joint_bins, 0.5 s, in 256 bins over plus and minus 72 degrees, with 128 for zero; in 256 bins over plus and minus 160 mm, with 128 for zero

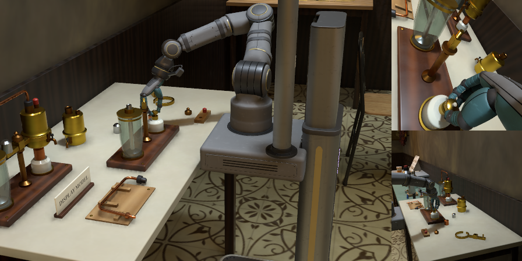R joints 94 60 90 128 -53 44 -13, 397 -29 93, -16 -1 -99, 77 62 -13, 13, tips 12 27 104, 20 54 105, 5 52 104. Torso joints 519. Base. Camera -230 1491 733, 28 -87 -40, -96 -29 -3

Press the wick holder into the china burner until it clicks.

127 128 128 127 129 129 128 0 129 128 128 128 128 128 128 128 128 128 128 128 128
